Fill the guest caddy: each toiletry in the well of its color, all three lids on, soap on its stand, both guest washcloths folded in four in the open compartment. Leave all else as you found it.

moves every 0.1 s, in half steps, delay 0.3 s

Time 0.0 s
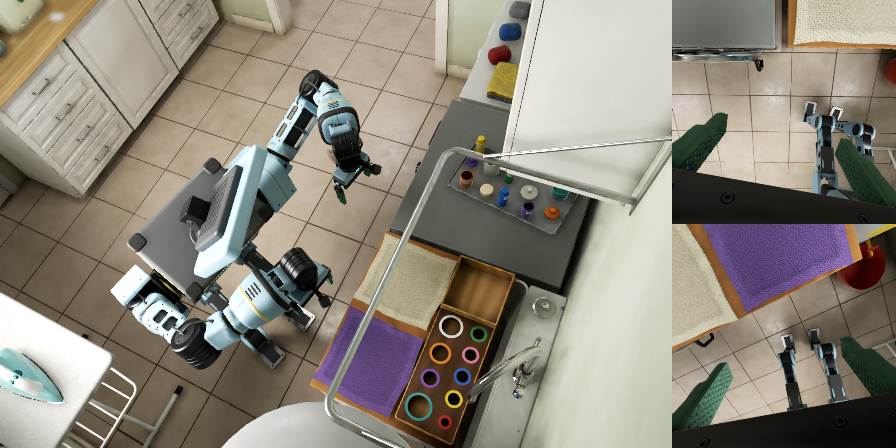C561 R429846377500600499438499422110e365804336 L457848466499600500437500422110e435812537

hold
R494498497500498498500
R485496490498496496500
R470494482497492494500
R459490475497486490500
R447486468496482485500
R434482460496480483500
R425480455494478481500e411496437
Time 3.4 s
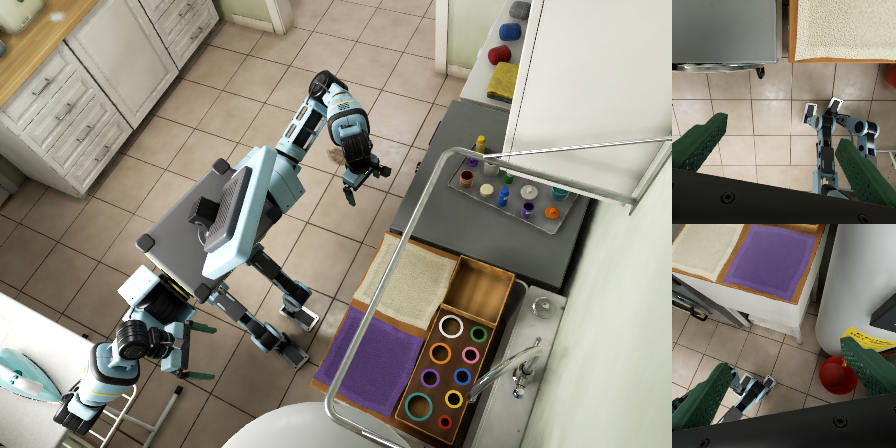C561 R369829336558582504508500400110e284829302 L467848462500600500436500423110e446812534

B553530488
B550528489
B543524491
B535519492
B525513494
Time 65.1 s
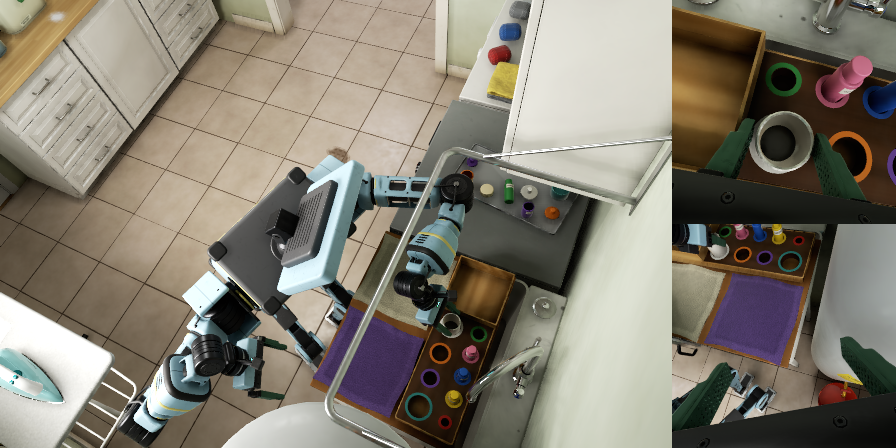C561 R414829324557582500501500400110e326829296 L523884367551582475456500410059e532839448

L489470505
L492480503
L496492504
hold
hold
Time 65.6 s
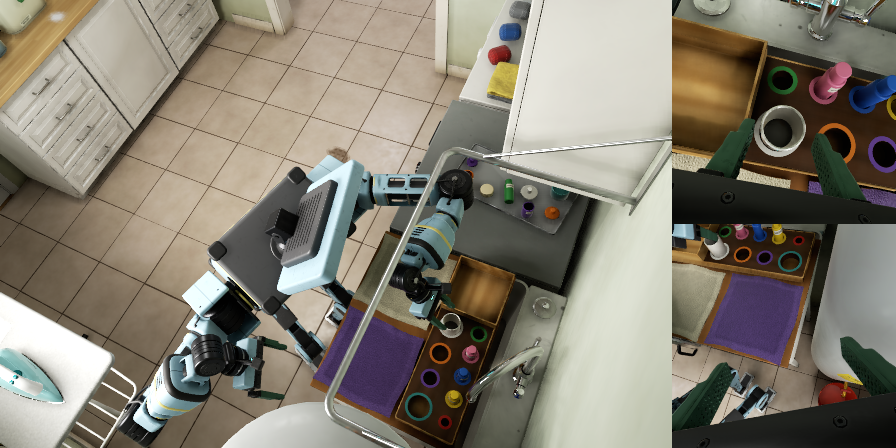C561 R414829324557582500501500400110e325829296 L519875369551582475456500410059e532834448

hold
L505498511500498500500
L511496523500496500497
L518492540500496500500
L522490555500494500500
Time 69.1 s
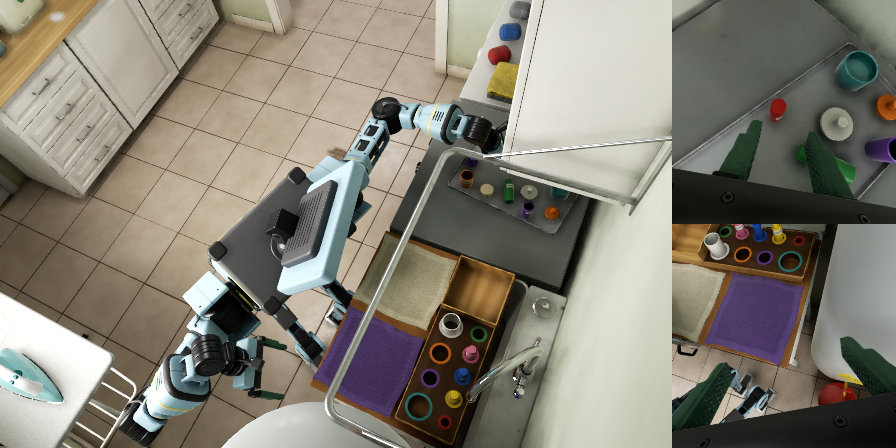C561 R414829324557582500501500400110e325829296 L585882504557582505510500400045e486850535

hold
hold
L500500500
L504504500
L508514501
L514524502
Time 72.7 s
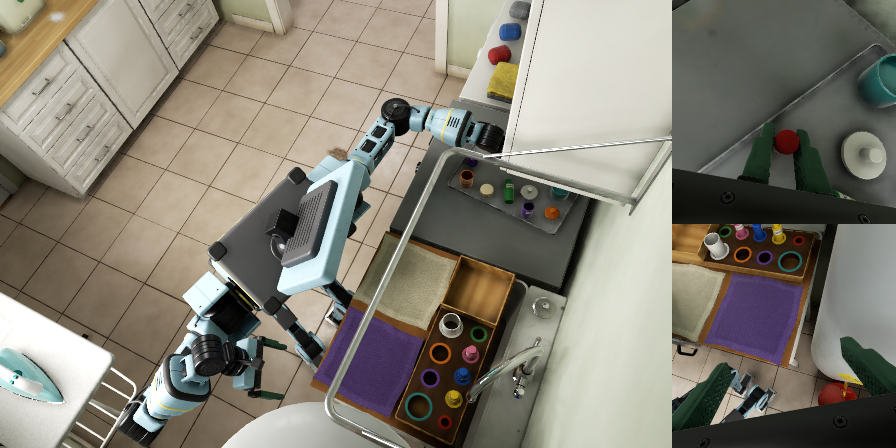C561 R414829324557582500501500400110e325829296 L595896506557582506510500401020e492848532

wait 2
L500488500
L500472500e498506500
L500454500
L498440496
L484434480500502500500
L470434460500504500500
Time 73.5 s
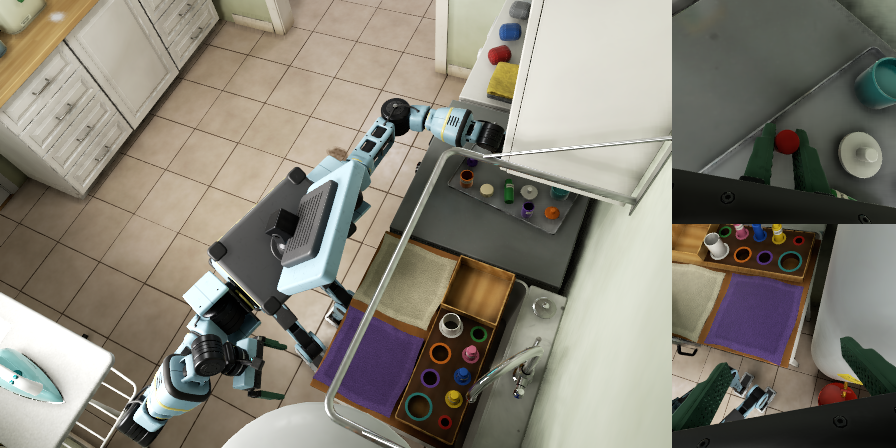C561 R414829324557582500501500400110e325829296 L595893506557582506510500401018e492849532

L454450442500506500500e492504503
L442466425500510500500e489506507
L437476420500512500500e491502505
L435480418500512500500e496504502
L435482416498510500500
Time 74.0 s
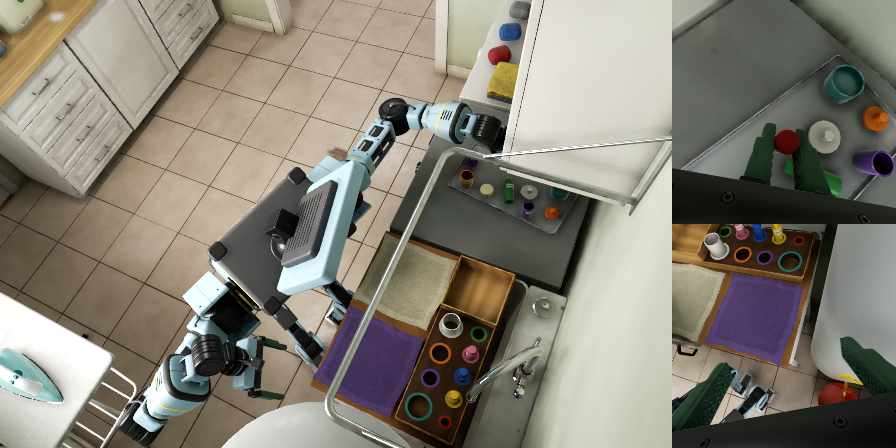C561 R414829324557582500501500400110e325829296 L589877498557582504507500400018e492849532

L438484412498510502500
L440486411500512502500
L440488411500512502500
L442488409500512500500e537492478
L444488409500510500500e544490471
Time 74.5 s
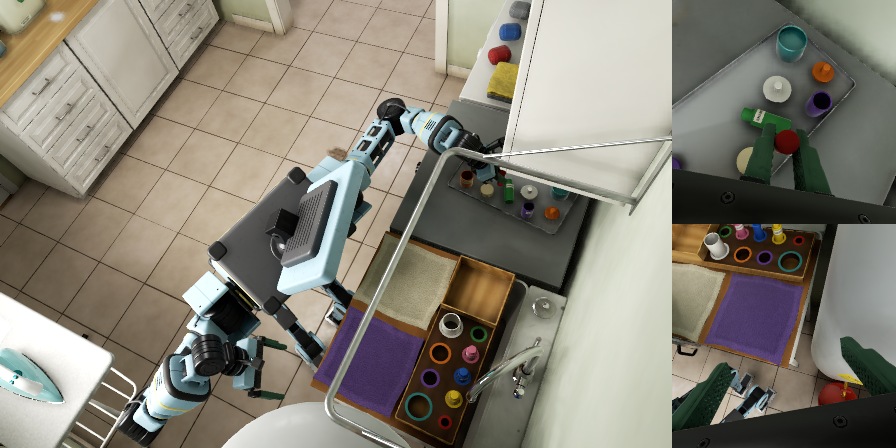C561 R414829324557582500501500400110e325829296 L573871478558582499498500400018e491849532

L444490407500510500500e550486463
L446492405500510502500e555482456
L448494406500510502500
L450494406498510500500
L449496404498512500500
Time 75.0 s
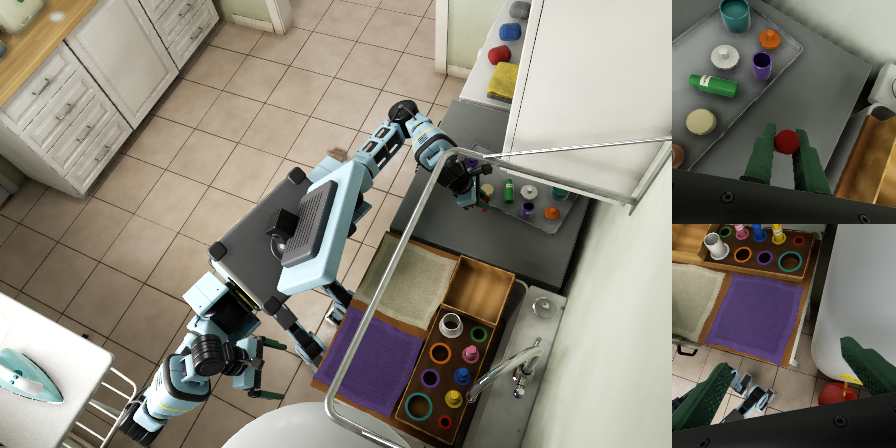C561 R414829324557582500501500400110e325829296 L557868454557582493488500401018e502845525

L449496404500512502500
L451496404500510502500e554468412
L451494404500510500500
L450494406500510500500
L448496406500510500500
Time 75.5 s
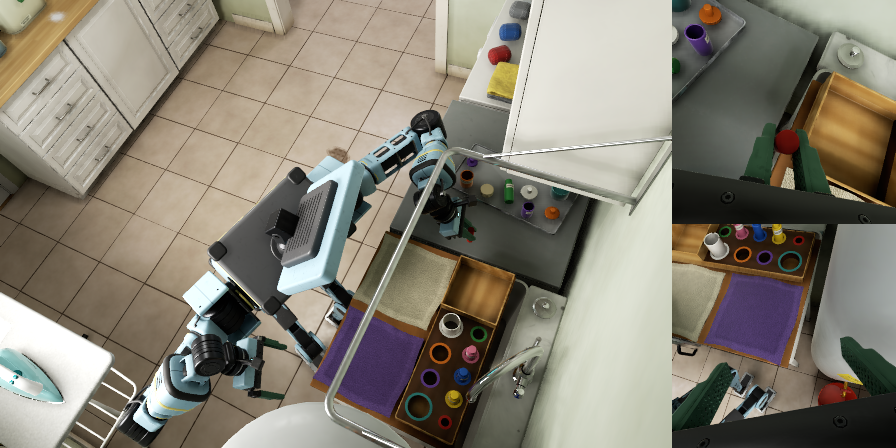C561 R414829324557582500501500400110e325829296 L542866425555582487477500403018e519840507

L450496406500510500500
L451496404500510500500e520478392
L453498404498510502500e508474394
L457498402498512500500
L459500401500512500500
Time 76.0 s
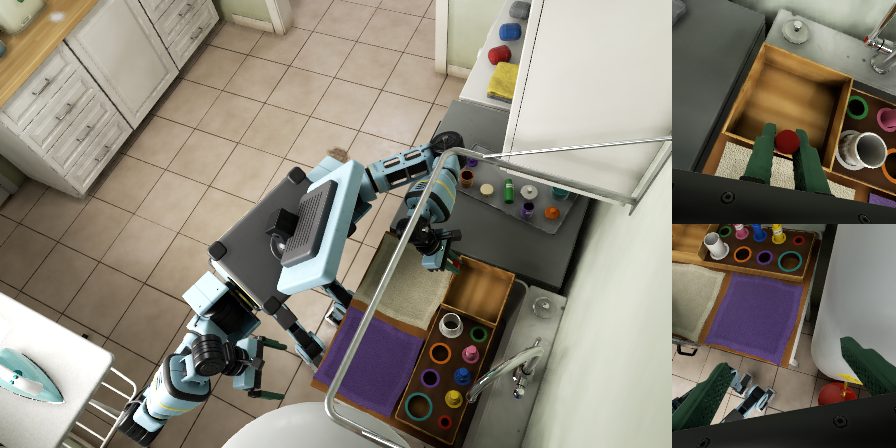C561 R414829324557582500501500400110e325829296 L528865399554582482468501405018e531832477

L459502401500510500500
L463502399498510500500
L465504399498510500500e478492411
L467506398500510500500e472492412
L471506398500510500500e468500414
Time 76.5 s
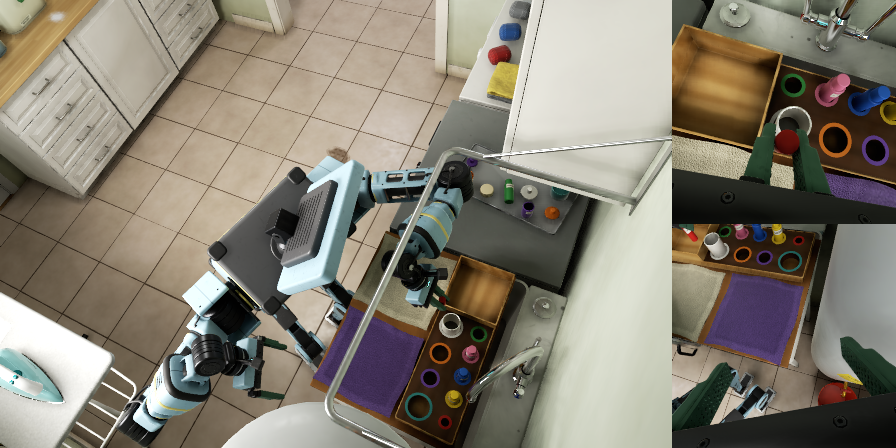C561 R414829324557582500501500400110e325829296 L516864372552582477459500409018e531828448

L474510396500510500500e465504420
L478510397498512500500e460504423
L482512397498512500500e460510429
L486512396498512500500e454510428
L494518397500508500500
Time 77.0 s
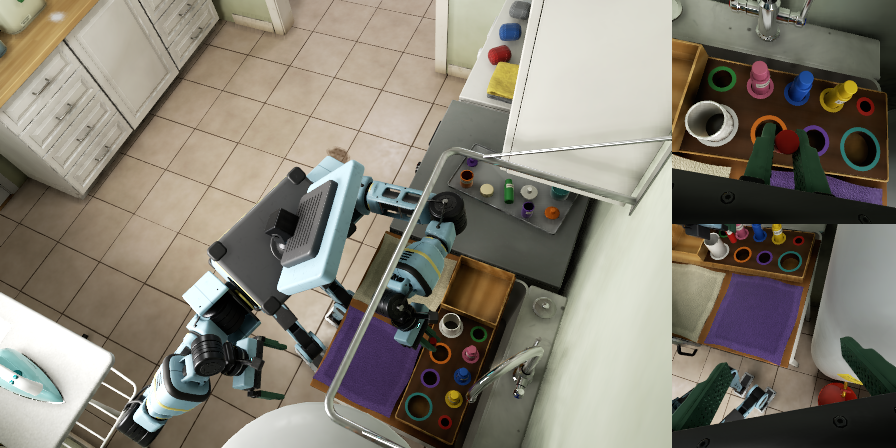C561 R414829324557582500501500400110e325829296 L508866343549582473451500413018e522827423

L506524398
L523528408
L535534421
L535540442498502498500
L529542461
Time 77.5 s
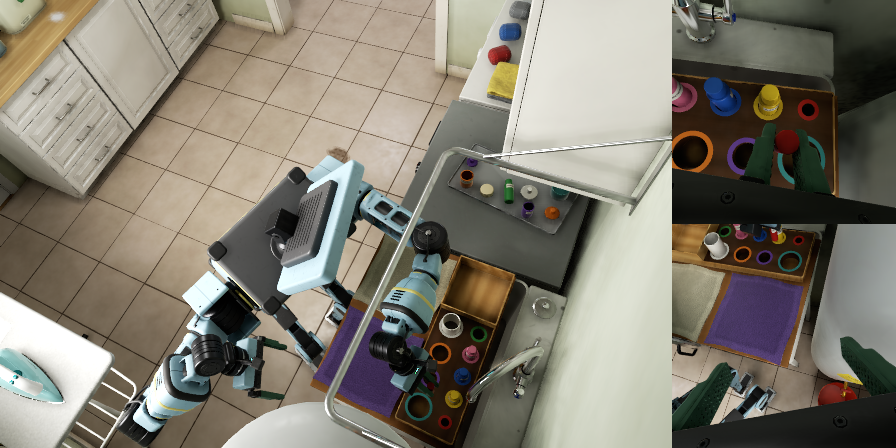C561 R414829324557582500501500400110e325829296 L505871315547583469445500417018e509831403

L521536478
L513528491
L506516497
hold
hold
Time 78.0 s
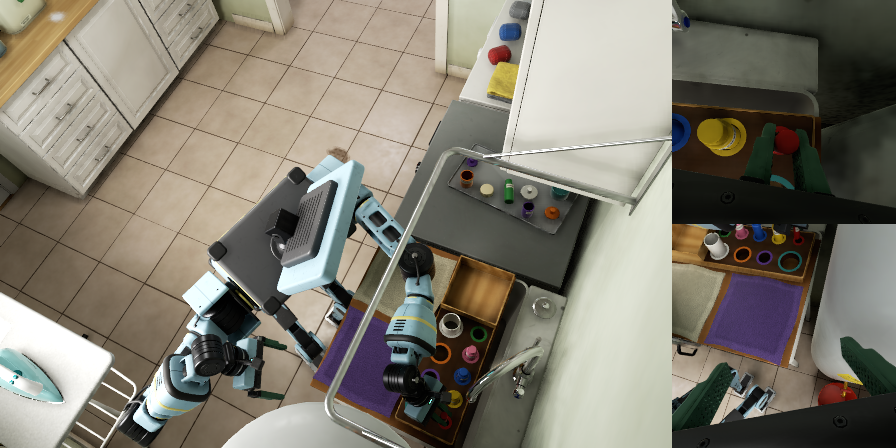C561 R414829324557582500501500400110e325829296 L512880301547582469444500417018e500838394

hold
L502502498
L500504496
L498506498
L500506500e498496496
L500510500
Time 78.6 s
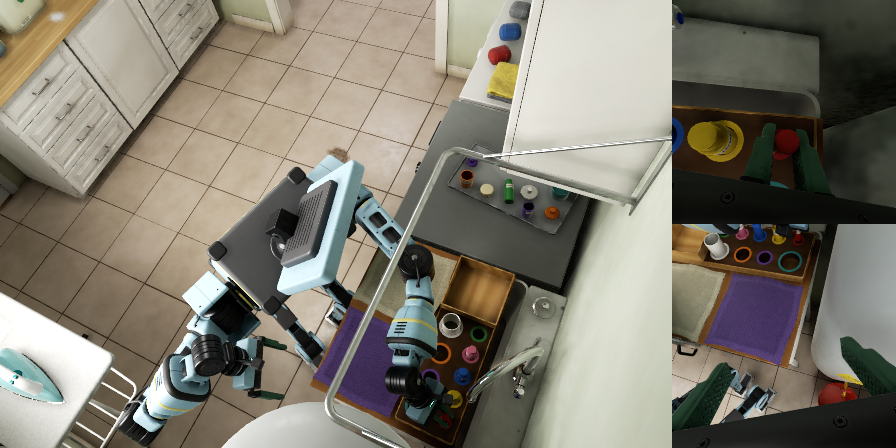C561 R414829324557582500501500400110e325829296 L513883300547582468444500417018e500839393

L500512500
L500514500
L500516500
L500516500
L500514500
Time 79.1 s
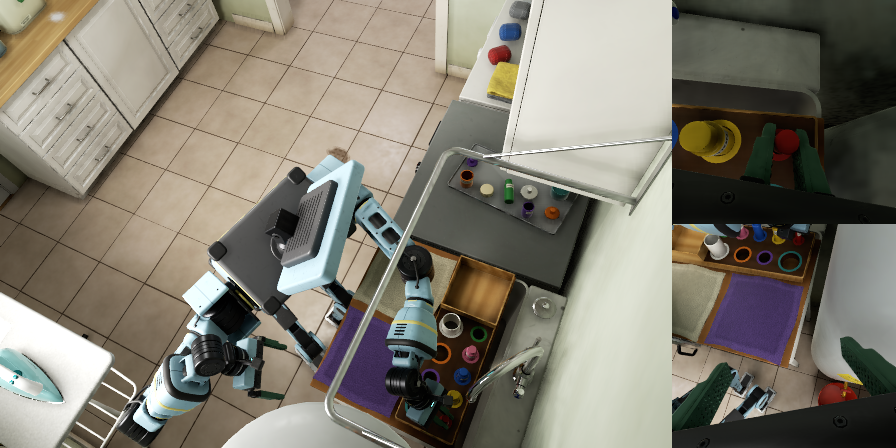C561 R414829324557582500501500400110e325829296 L513885299547582468444500417018e499840393

L500512500
L500510500
hold
hold
L500502500500500500516
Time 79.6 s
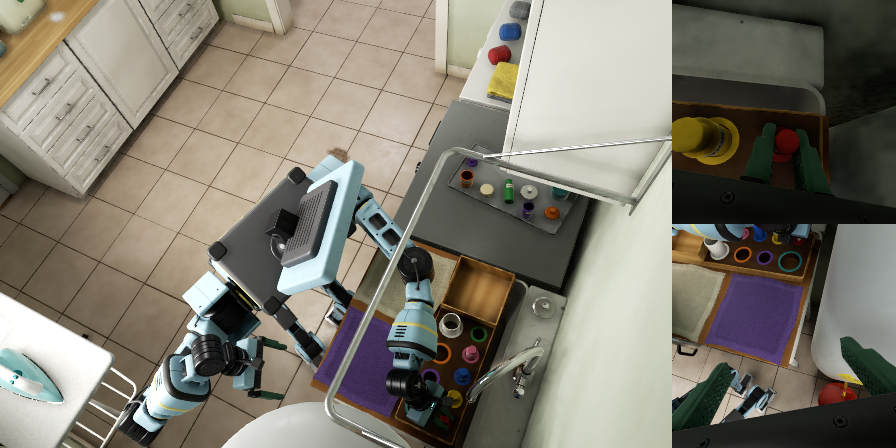C561 R414829324557582500501500400110e325829296 L513890299547582468444500417018e499842393

hold
hold
hold
L498494502
L496488504
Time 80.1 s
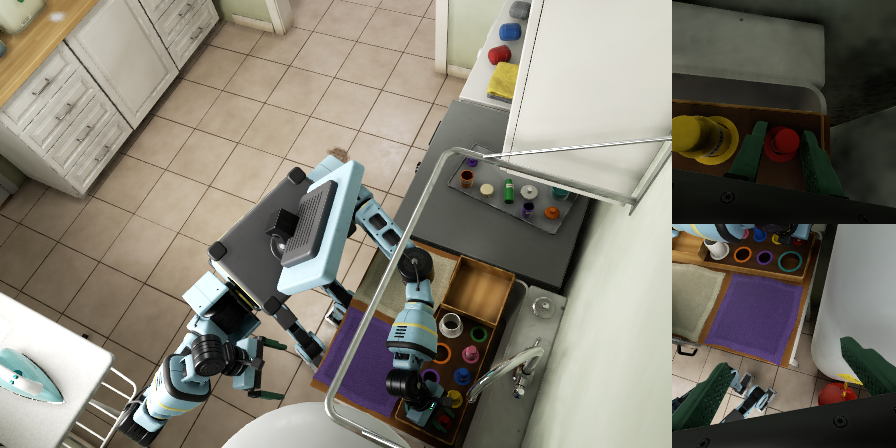C561 R414829324557582500501500400110e325829296 L513890299547582468444500417034e500843393

L491480505
L487472509
L483466512
L483464512
L487470509
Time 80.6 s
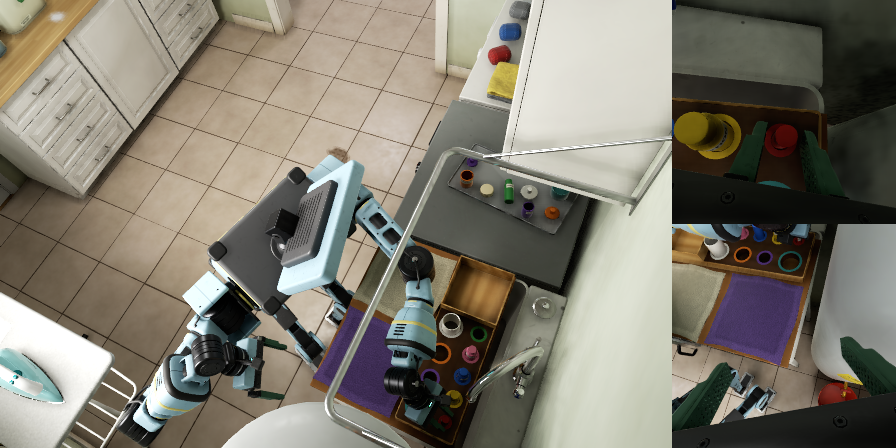C561 R414829324557582500501500400110e325829296 L511887300547582468444500417034e500841393

L489478507e500482500
L494486503e500484502
L498494502
hold
hold
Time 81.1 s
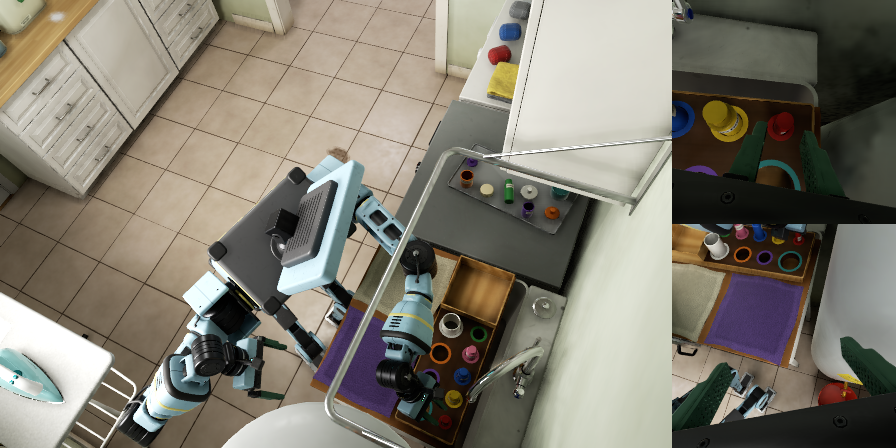C561 R414829324557582501501500400110e325829296 L507879303547582468444500417034e501836395

hold
L499496512500498502500
L497490526500498502503
L497482542500498502500
L494476556500498504504
L492470572500496504500
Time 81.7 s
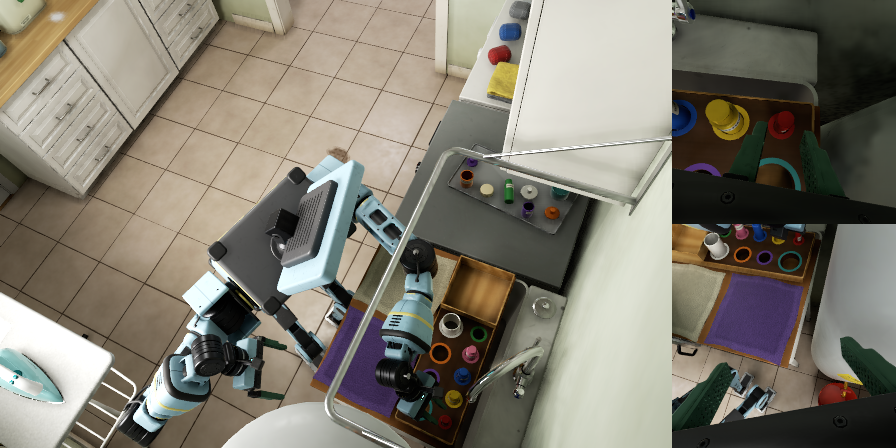C561 R414829324557582501501500400110e325829296 L507879304547582468445500417034e502835396

L490466585498494504500e552478560
L493466596497494506500e549474566
L497464600499494506504
L502470603499494506500
L508474604499494506500
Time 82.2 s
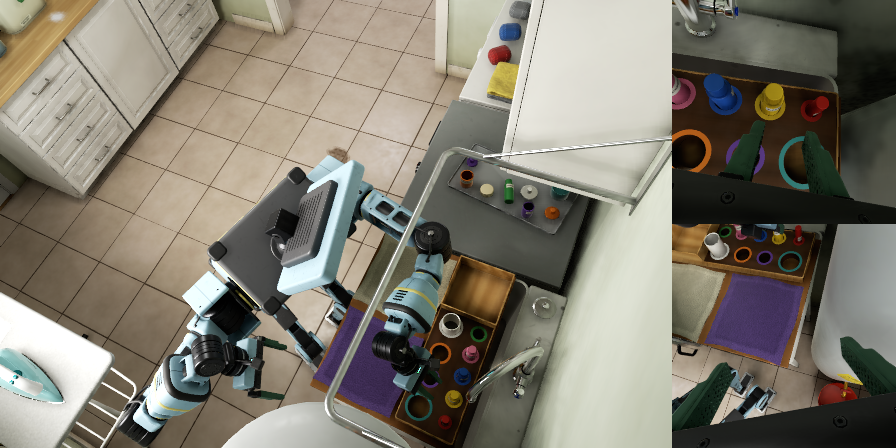C561 R414829324557582501501500400110e325829296 L505872321546583468447497415039e513831408

L518480603497488510500
L525484601494482515500e538500593
L531490602494478519500e535504603
L535492601494476521500e530512608
L541498599494476521500e522516611
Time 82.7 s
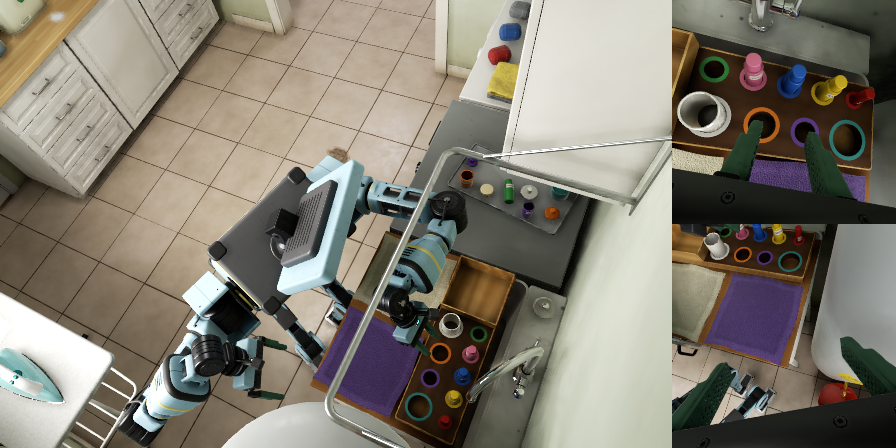C561 R414829324557582501501500400110e325829296 L506864346544584469452493413043e526828429

L545500598494478519500
L545502596492478519500
L544500594492478519500
L545500596494478519500
L545500596494478517500
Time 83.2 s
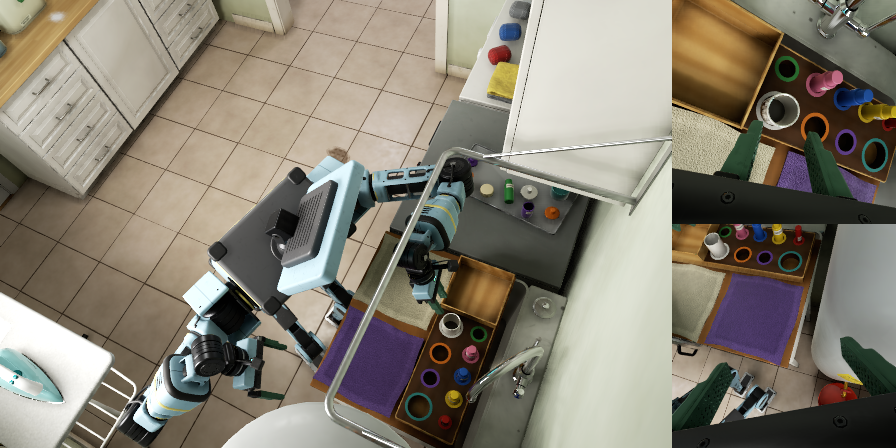C561 R414829324557582501501500400110e325829296 L517862376533590471475478406043e532832459

L546502594492478517500
L548502594492478519500
L548500594492478519500
L545502596494478517500
L546504594494478517500
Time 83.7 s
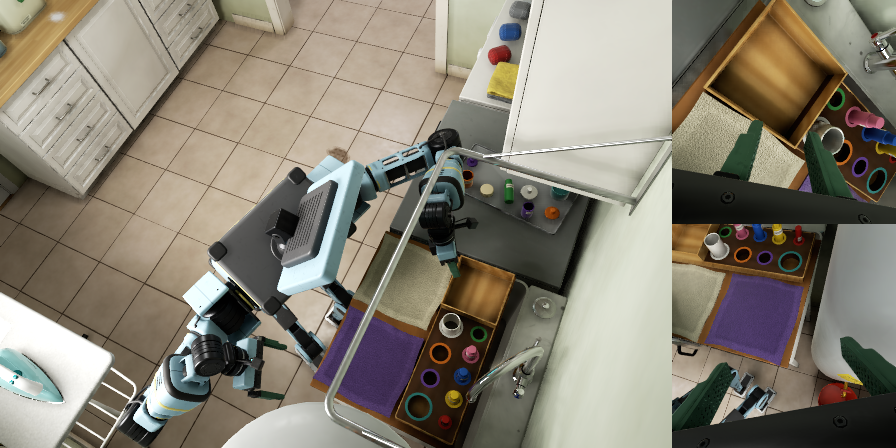C561 R414829324557582501501500400110e325829296 L529862402524592469500468405043e527838491

L548506592492478519500
L550508592492478519500
L550510590492478519500
L547510582492476521500
L542512571492474521500e473508525
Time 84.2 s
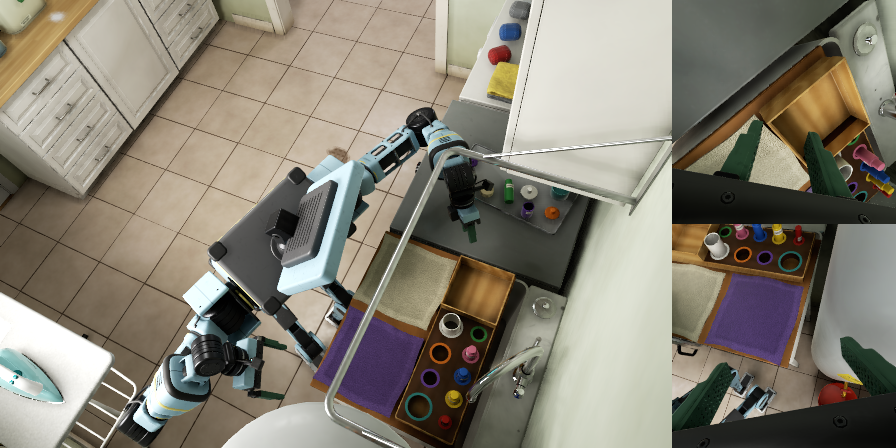C561 R414829324557582501501500400110e325829296 L541863428514593466526463411043e513841515

L539512565492474521500e482510518
L539512565492474521500
L539512563492474521500
L541518563492474521500
L541516561492474521500
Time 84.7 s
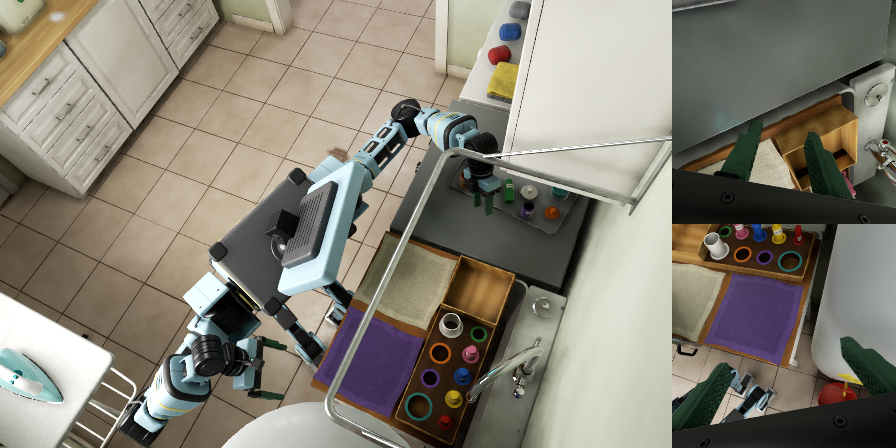C561 R414829324557582500501500400110e326829296 L553866450504591460553464423043e503843525

L542516559492476521500
L542516557492476521500
L542518557492474521500
L540518557490474521500
L540518557489474523500
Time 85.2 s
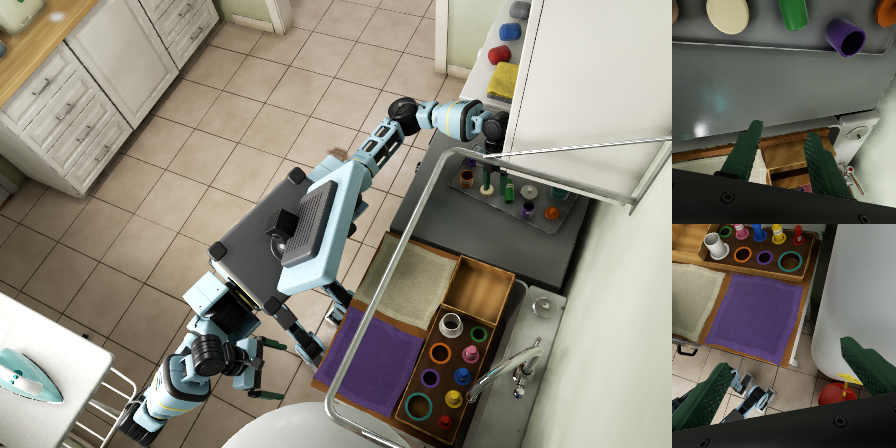C561 R414829324557582500501500400110e325829296 L565870467496587451576471442043e500843526

L540518555492474521500
L539520551492474521500
L533526546492476519500
L528534537494478517500
L519544524494482515500
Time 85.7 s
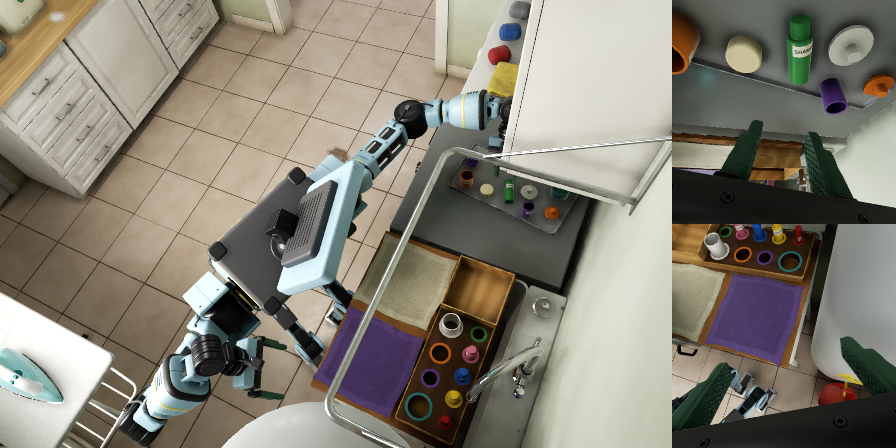C561 R414829324557582500501500400110e325829296 L576874483491581441592485465043e505843523

L511552513495486511500
L503546506497490508500
L500532502500494504500
L500516500500496502500
hold
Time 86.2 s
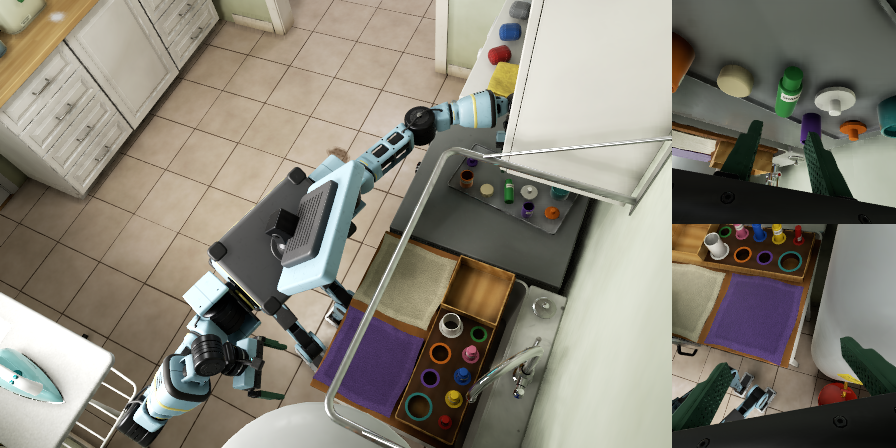C561 R414829324557582500501500400110e325829296 L582885491490575434599498483043e511844517

hold
hold
L500508496
L499520490
L498528486
L498534484
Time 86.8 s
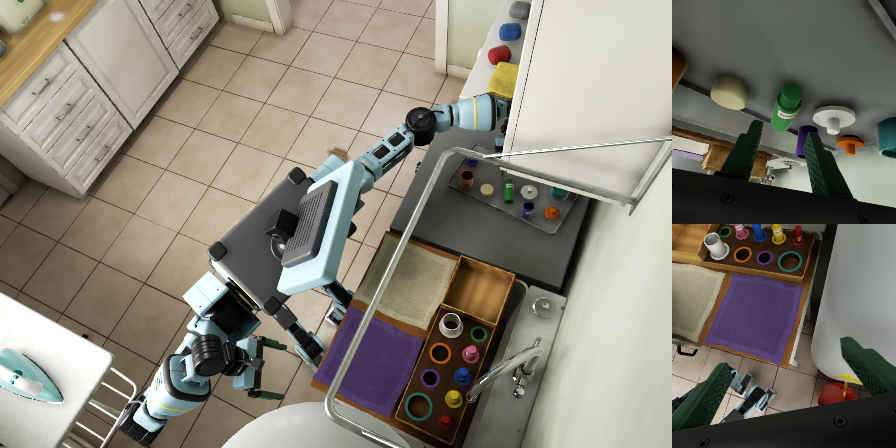C561 R414829324557582500501500400110e325829296 L582889491491574433599500487043e511845517

L498536484
L498534484
L500528486
L499522488
hold
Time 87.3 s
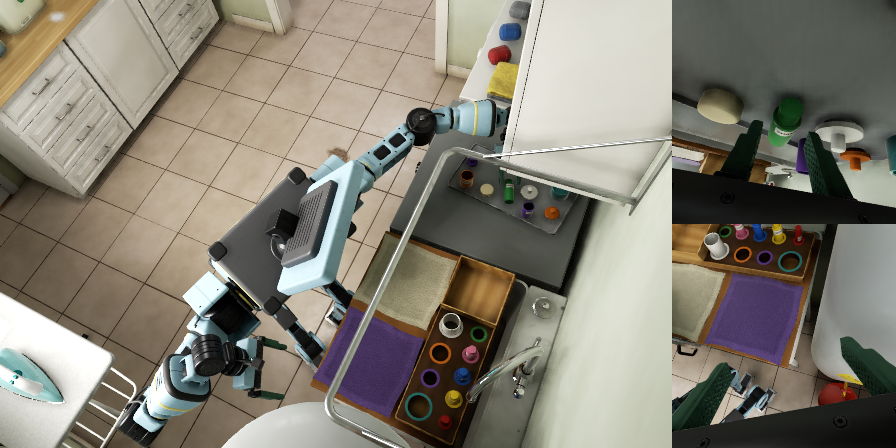C561 R414829324557582500501500400110e325829296 L582897488491574433599500487043e511846517

hold
hold
L500500500500500500496
hold
L500500500500500500496
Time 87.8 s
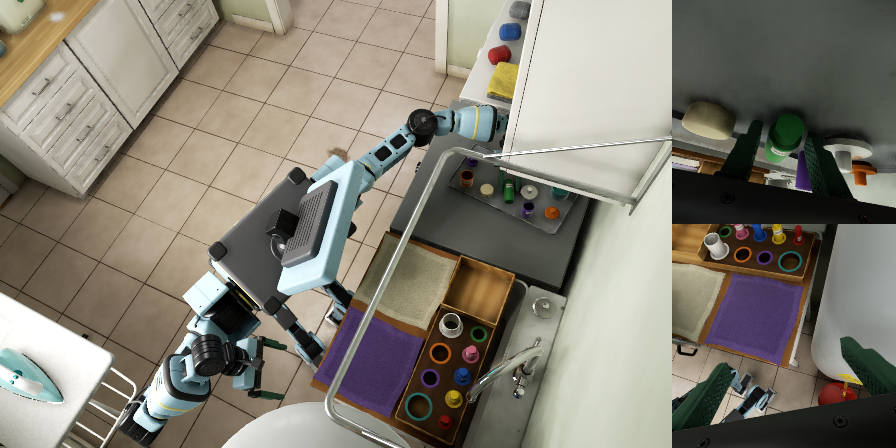C561 R414829324557582500501500400110e325829296 L582901485491574433599500487043e511846517

L500500500500500500496
L500500500500500500496
L500500500500500500496
L500500500500500500496
L500500500500500500496
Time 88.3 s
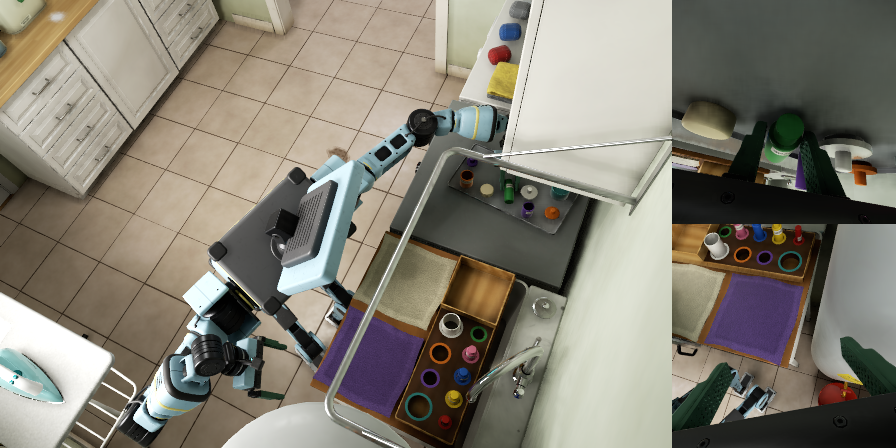C561 R414829324557582500501500400110e325829296 L582901485491574433599500487033e511846517

L500500500500500500496
hold
L500500500500500500496
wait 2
L500488500
L500474500
L500456500
L498442498
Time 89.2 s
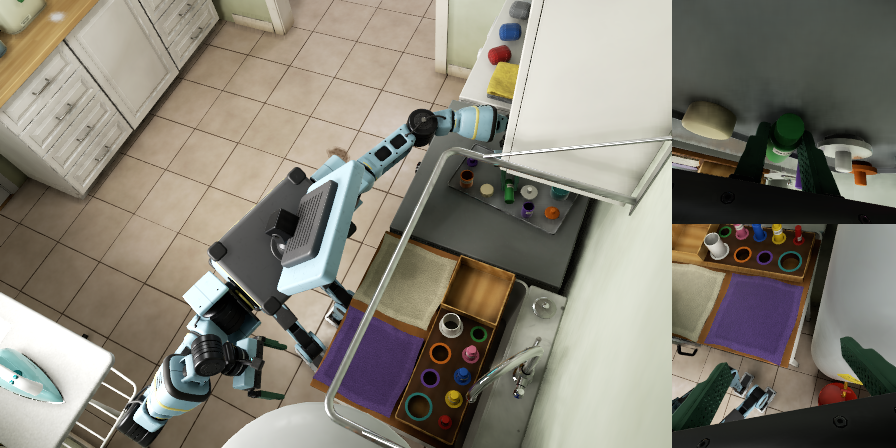C561 R414829324557582500501500400110e325829296 L582901485491574433599500487029e511846517

L495436491500502498500
L490436485502504496500
L486448480507510491500
L485460476510516483500e484498518
L479468471512520479500e480500520
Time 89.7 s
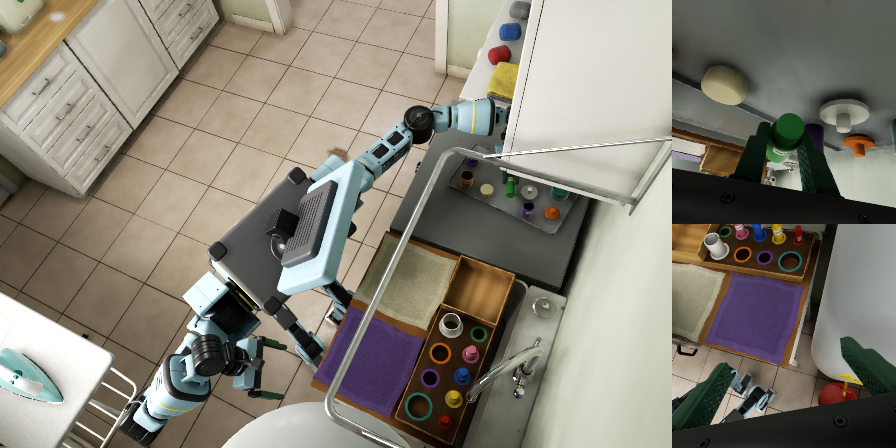C561 R414829324557582500501500400110e325829296 L581889484491574434599500486029e509844519

L476470467513522477500e482498518
L476470465515522478500e484500514
L476470461515520478500
L474470461513520477500
L474472459513522477500
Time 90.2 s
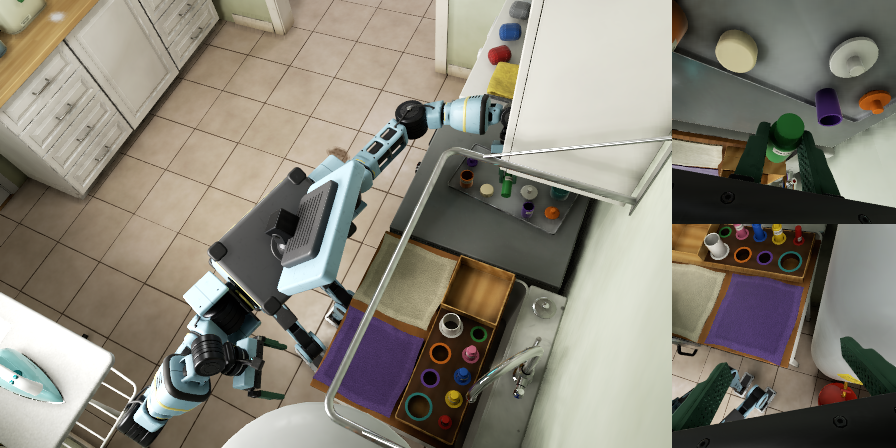C561 R414829324557582500501500400110e325829296 L576878478494582443595486471029e504843523

L477474455515522478500
L479476453515520478500
L479480451513520477500
L482484450513520477500
L484486450515520478500
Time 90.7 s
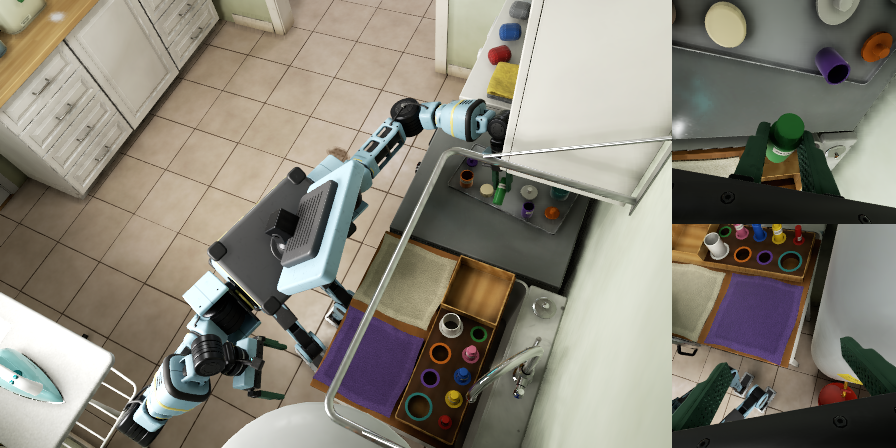C561 R414829324557582500501500400110e325829296 L569870466503589455582472450029e502843525

L486488450515522478500
L486490450514522480500
L486490448515520478500
L488492446515520478500
L488494444513520477500
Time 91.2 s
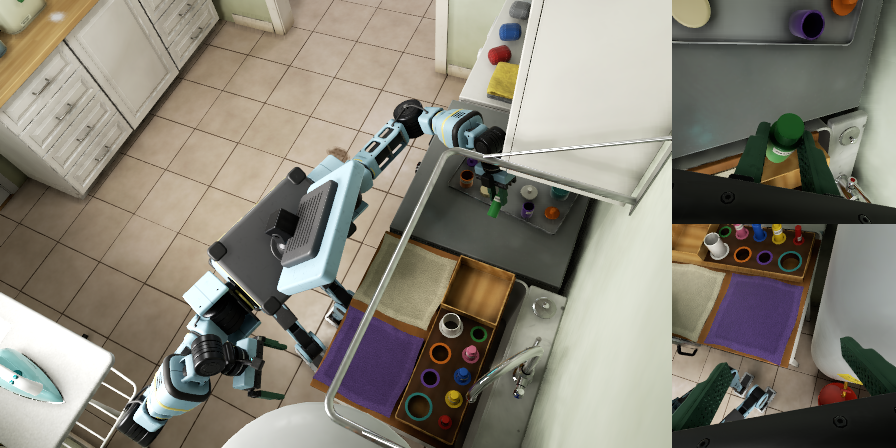C561 R414829324557582500501500400110e325829296 L565866454514593465566465433029e505842523

L488496442513520477500
L491496441515522478500
L491498441515522478500
L489498440515520478500
L489498440515520478500
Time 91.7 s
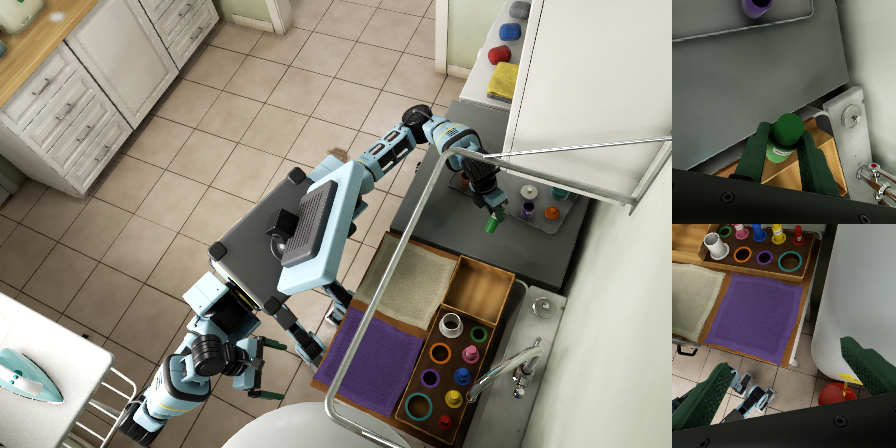C561 R414829324557582500501500400110e325829296 L561864438530592475541464416029e512842516

Re500500500 L489496438515520478500e530494453
L489496438515520478500
L489496440513522475500
L489498440513522477500
L488496442515520478500
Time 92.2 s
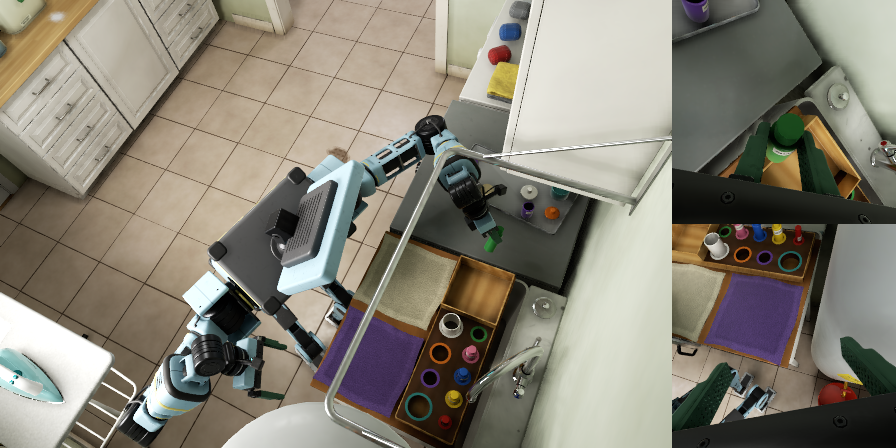C561 R414829324557582500501500400110e325829296 L559864421545587480516471406029e521841504

L488496442515520478500
L487498440513520477500
L480498425510516481500e522494430
L474500408508510487500e523490406
L469500402507508491500e518488395
